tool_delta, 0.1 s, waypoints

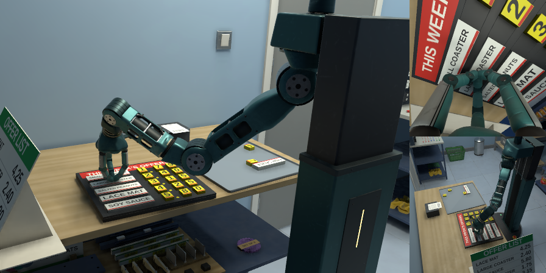R -265 551 1190, 0 100 0, 46 -1 -89, 0, tips 0 -7 152, 6 3 152, -6 3 152. Base. Camera 1377, 2 32 95, 100 -5 0

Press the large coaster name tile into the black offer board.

R502511492500500500512t500516491i480489486m522488486 B500500500
